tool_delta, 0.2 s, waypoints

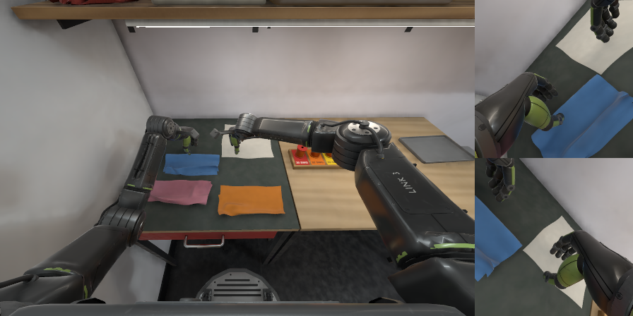R -10 522 519, 0 100 1, -24 0 97, 39, tips 15 20 124, 21 74 125, 4 74 125, -12 74 122, -28 76 109. L -200 524 515, 0 100 0, -24 0 -97, 38, tips 14 -20 124, 21 -73 125, 4 -74 125, -13 -75 122, -28 -76 109. Base. Head 0 49. Camera 1414, 0 75 66, 100 0 0

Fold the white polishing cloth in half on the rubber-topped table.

R462501502498500500504t500497500i500502500m500502500r500502500l500503500 L532481502501500500505t500503500i500497500m500498500r500498500l500498500 B500500500
